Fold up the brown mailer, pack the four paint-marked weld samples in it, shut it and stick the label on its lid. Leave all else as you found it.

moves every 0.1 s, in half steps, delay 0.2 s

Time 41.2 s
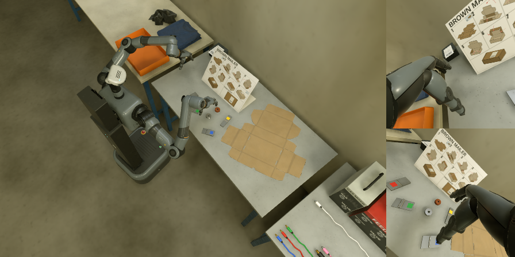C562 R511854475499600500567501574096t517487622i529606624m506607625r482607621e462872407 L478853574500600500433500426096t517513622i529394623m506393625r482393621e379821588

hold
R500496500 L500496500
R500490500e500490500 L500490500e500490500
R500480500e500480500 L500480500e500480500
R498470500e498470500 L498470500e500470500
R498462500e500462500 L498462500e500462500
R500454500e502456501 L500454500e500458500
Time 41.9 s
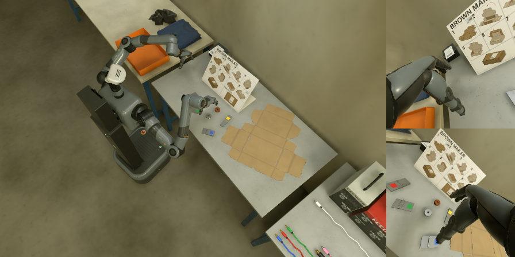C562 R511850475499600500567501574096t517487622i529606624m506607625r482607621e462868407 L478849574500600500433500426096t517513622i529394623m506393625r482393621e379817588

R500446500e504450501 L500446500e501454498
R500450500e502452500 L500452500e500454498
R500458500e500460500 L498458500e500458500
R500460500e500462500 L500460500e500460500
R498460500e500460500 L500460500e500460500
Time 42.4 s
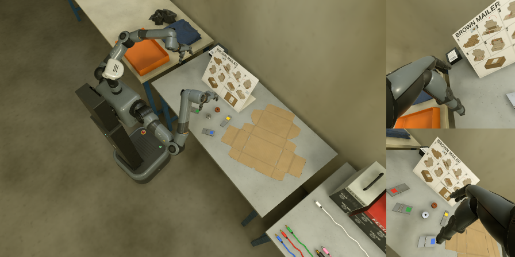C562 R511837475499600500567501574096t517487622i529606624m506607625r482607621e463855407 L478836574500600500433500426096t517513622i529394623m506393625r482393621e379805588

R498460500e498460499 L500460500e500460500
R500460500e500460500 L498458500e500458500
R500460500e500460500 L500460500e500460500
R500462500e500462500 L500462500e500462500
R500462500e500462500 L500462500e500462500
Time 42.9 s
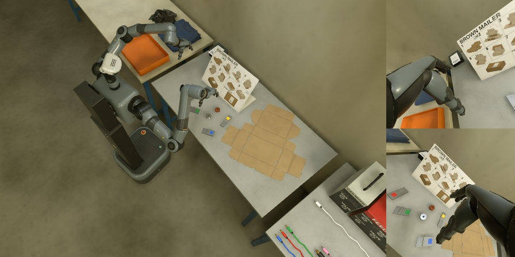C562 R511826475499600500567501574096t517487622i529606624m506607625r482607621e463844407 L478825574500600500433500426096t517513622i529394623m506393625r482393621e379794587

R500460500e500460500 L500460500e500460500
R498460500e500460500 L500460500e500460500
R498458500e500460500 L498458500e500460500
R500460498e500462500 L498462500e500460500
R500462500e500462500 L500462500e500462500
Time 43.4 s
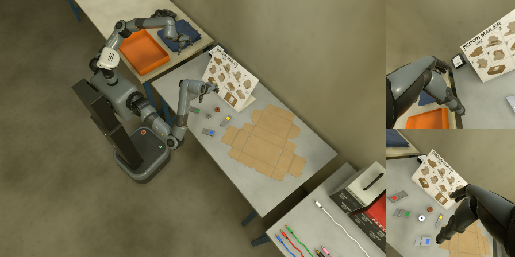C562 R511815475499600500567501574096t517487622i529606624m506607625r482607621e463833407 L478814574500600500433500426096t517513622i529394623m506393625r482393621e379783587

R500462500e500462500 L500460500e500462500
R500462500e500462500 L500462500e500462500
R500462500e498462500 L500464500e500462502
R500458500e500458500 L500458500e500458500
R498458500e500458500 L498456500e500458500
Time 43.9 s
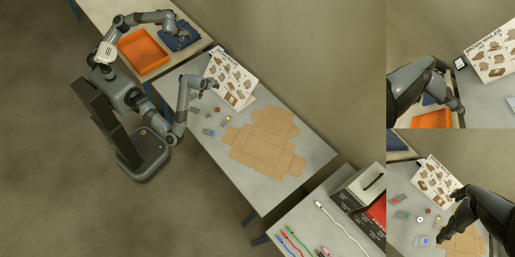C562 R511805475499600500567501574096t517487622i529606624m506607625r482607621e463823407 L478804574500600500433500426096t517513622i529394623m506393625r482393621e379772588

R498460500e500460500 L498458500e500460500
R500466500e498464499 L500466500e500462502
R500474500e495470497 L500476500e501466504
R500484500 L500486500e499480502
hold
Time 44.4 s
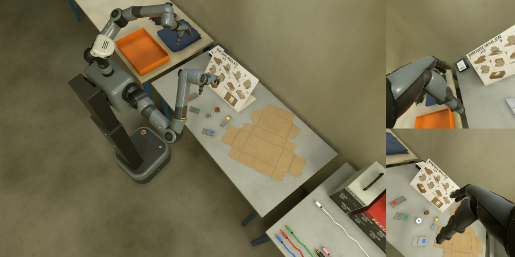C562 R511795475499600500567501574096t517487622i529606624m506607625r482607621e462813407 L478794574500600500433500426096t517513622i529394623m506393625r482393621e379762588

L500498500
R500498500
hold
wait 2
B500500496
B499500489
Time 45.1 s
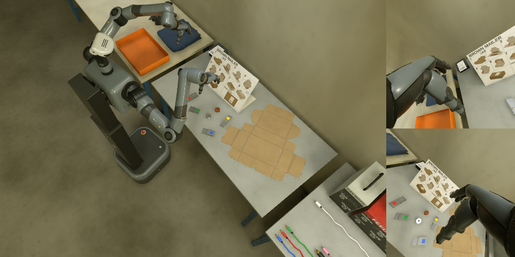C562 R511794475499600500567501574096t517487622i529606624m506607625r482607621e462812407 L478794574500600500433500426096t517513622i529394623m506393625r482393621e379761588

B498500481
B498500474
B498500468
R499500496 L501498496 B497500462
B496500457
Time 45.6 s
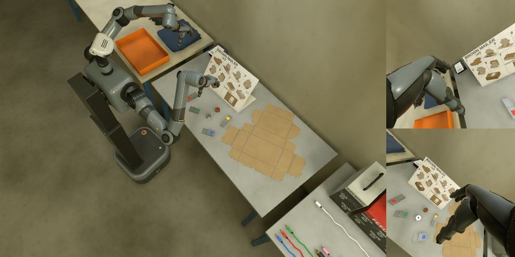C562 R510794466499600500572501570096t517487622i529606623m506607625r482607621e456812399 L482794566500600500428500430096t517513622i529394623m506393625r482393621e386761586

B496500452
B496500446
R500498498 B495500441
B495500436
L500500498 B495500432
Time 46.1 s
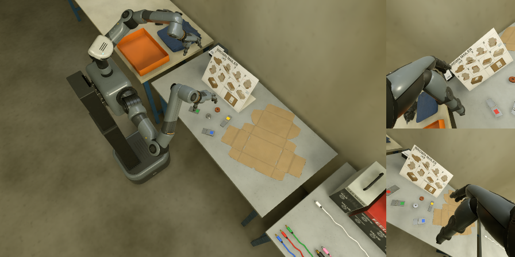C562 R503794438499600500583501556096t517487622i529606623m506607625r482607621e436812382 L494794541500600500417500444096t517513622i529394623m506393625r482393621e403761577

B494500427
R498500499 B493500424
B493501420
B494501418
B494501416
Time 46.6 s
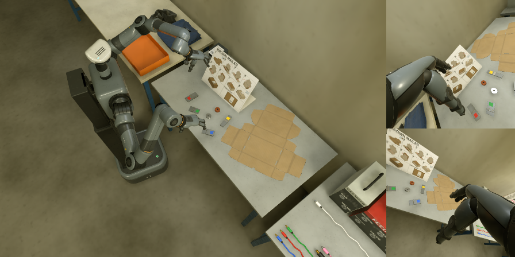C562 R483794400499600500595501532096t517487622i529606623m506607625r482607621e403813363 L502794502500600500405500468096t517513622i529394623m506393625r482393621e424761560

B493501415
B493501414
B493501414
L498498500 B493501413
B493501414
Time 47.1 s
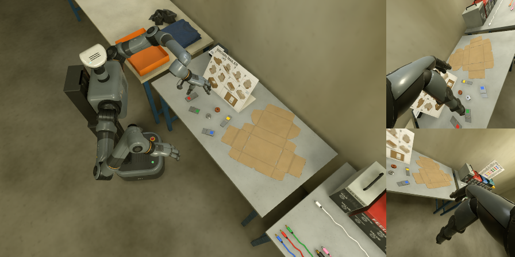C562 R448795363499600500600501501096t517487622i529606623m506607625r482607621e360813353 L498794455500600500400500499096t517513622i529394623m506393625r482393621e442761534

B493501416
B493501419
B493501420
B494501423
B495501427
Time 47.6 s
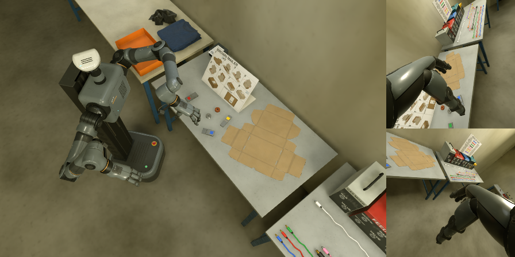C562 R403795340499600501595501470096t517487622i529606623m506607625r482607621e317813358 L479794411500600500405500530096t517513622i529394623m506393625r482393621e450761504

L500500502 B495501430
B495501435
B495501439
R500498502 B495501445
B496500450
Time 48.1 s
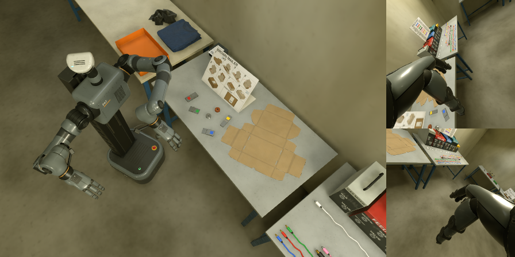C562 R361794332500600501584501446096t517487622i529606623m506607625r482607621e284813371 L453794381500600500416500554096t517513622i529394623m506393625r482393621e450761479

R502498501 L503500503 B497500456
B497500461
R504500501 L504500501 B497500468
B498500474
B499500481
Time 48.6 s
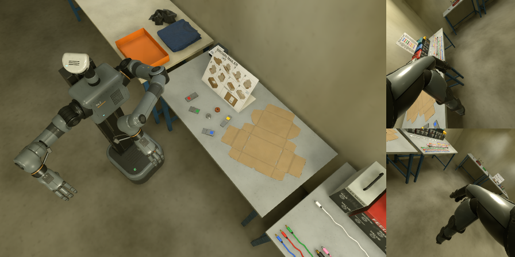C562 R334794332500600501574501432096t517487622i529606623m506607625r482607621e265812383 L433794365500600500426500568096t517513622i529394623m506393625r482393621e447761464

B499500486
R504500499 L504500501
B502500498
B507500500
L502502500 B512500499
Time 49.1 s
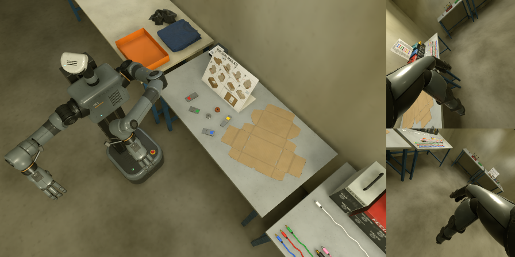C562 R326794334500600501570501428096t517487622i529606623m506607625r482607621e261812387 L426794361500600500430500572096t517513622i529394623m506393625r482393621e446761459

B518500498
B524500496
B529500495
B534500494
B539500494
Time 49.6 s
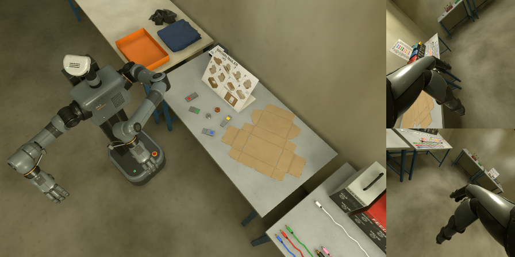C562 R332794327500600501570501428096t517487622i529606623m506607625r482607621e268812379 L432794355500600500430500572096t517513622i529394623m506393625r482393621e454761451

B545500493
B549500493
B554500493
B557500493
B560499492
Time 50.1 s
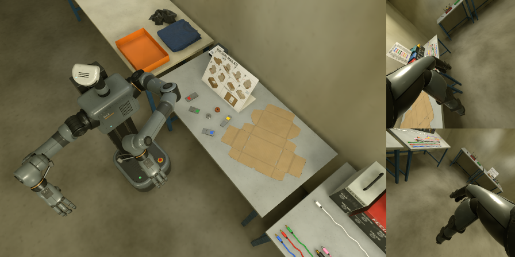C562 R345794311500600501568501427096t517487622i529606623m506607625r482607621e283812363 L446794336500600500432500573096t517513622i529394623m506393625r482393621e470761431

B563499492
B566499493
B569499493
B571499492
B573499493
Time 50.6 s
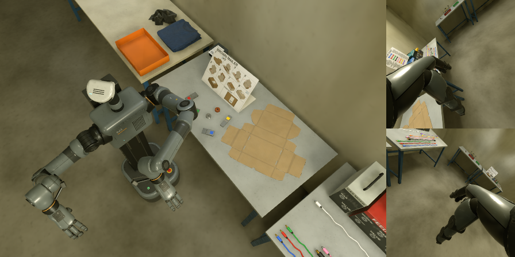C562 R364794286500600501566501425096t517487622i529606623m506607625r482607621e304812340 L465794309500600500434500575096t517513622i529394623m506393625r482393621e492761402

B573500494
B574499493
B574499491
B572499492
B572500494
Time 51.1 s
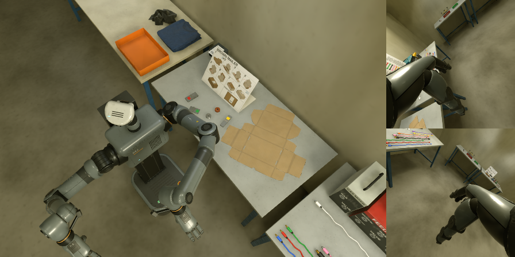C562 R385794256500600501564501423096t517487622i529606623m506607625r482607621e327812312 L487794276500600500436500577096t517513622i529394623m506393625r482393621e517761369

B571500493
B570499492
B567499492
B565500494
B561500495
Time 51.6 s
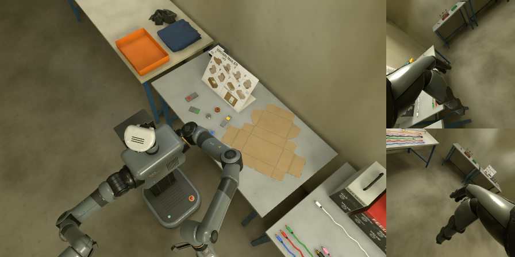C562 R405794227500600501562501421096t517487622i529606623m506607625r482607621e348812285 L508794244500600500438500579096t517513622i529394623m506393625r482393621e540761336

B558500494
B555500493
B550500494
B546500494
B541500495
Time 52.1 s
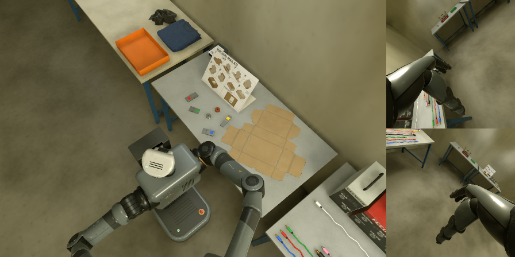C562 R421794202500600501560501420096t517487622i529606623m506607625r482607621e365812262 L525794217500600500440500580096t517513622i529394623m506393625r482393621e558761310

B536500496
B530500496
R499498504 B525500497
B520500498
B514500498
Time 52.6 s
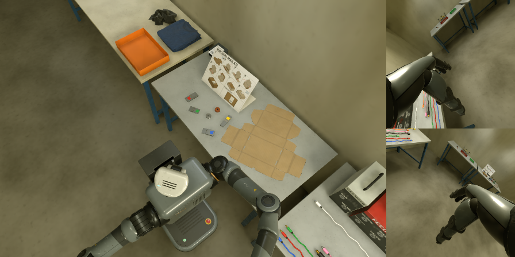C562 R431795187500600501559501419096t517487622i529606623m506607625r482607621e375812248 L534794200500600500441500581096t517513622i529394623m506393625r482393621e568761293

B508500499
B503500501
B501500505
B500500512
B501500520
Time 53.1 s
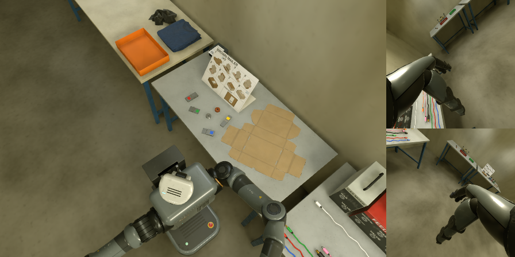C562 R433794183500600501558501419096t517487622i529606623m506607625r482607621e377812245 L536794195500600500442500581096t517513622i529394623m506393625r482393621e571761289

B501500527
R506500499 B502500532
L504500501 B502500537
R502498501 B502500543
B502500549
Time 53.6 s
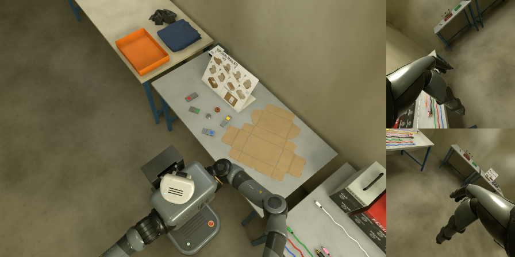C562 R446794179500600501565501424096t517487622i529606623m506607625r482607621e386812235 L548794201500600500435500576096t517513622i529394623m506393625r482393621e575761299

B503500554
L502500501 B503500559
B503500563
R502500501 B504500567
B504500572
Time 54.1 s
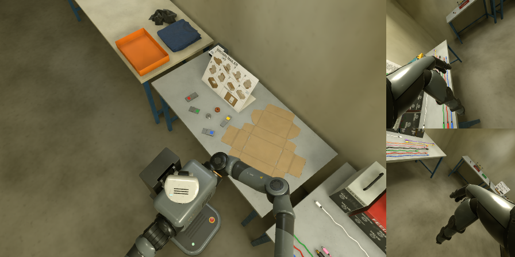C562 R477794176500600501579501439096t517487622i529606623m506607625r482607621e408812218 L573794217500600500421500561096t517513622i529394623m506393625r482393621e580761320

L500500502 B504500576
B504500579
B505500581
B505500583
L500498502 B505500586
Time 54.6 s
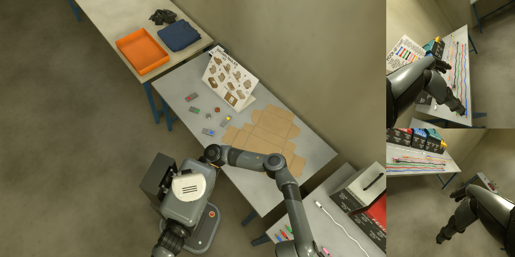C562 R521794181499600501593501462096t517487622i529606623m506607625r482607621e443812203 L601794247500600500407500537096t517513622i529394623m506393625r482393621e580761348

B504500586
R500498502 B504500587
B505500586
B505500587
B505500586
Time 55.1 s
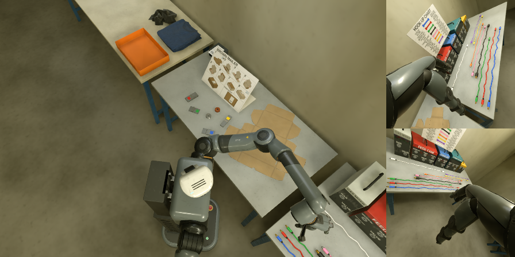C562 R566794202499600500600501493096t517487622i529606623m506607625r482607621e486812198 L622794290500600500400500507096t517513622i529394623m506393625r482393621e570761379

B505500584
B505500582
B504500578
B504500575
B504500572
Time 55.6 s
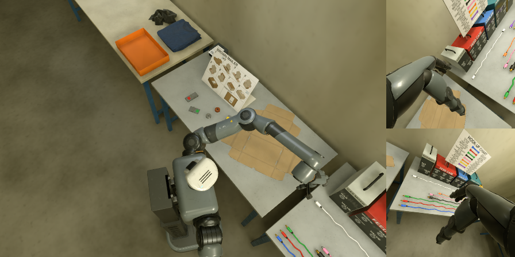C562 R603794236499600500597501525096t517487622i529606623m506607625r482607621e527812207 L629794336500600500403500475096t517513622i529394623m506393625r482393621e552761405

R498500499 B504500567
B504500563
B503500558
L498500499 B503500553
B503500547
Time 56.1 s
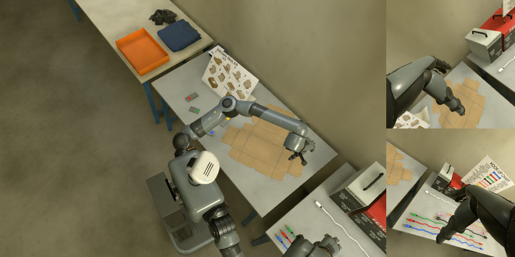C562 R623794270499600500588501548096t517487622i529606623m506607625r482607621e557812222 L623794374500600500412500452096t517513622i529394623m506393625r482393621e532761420

B503500541
R500500498 L501500498 B502500535
B501500529
B501500523
B501500516
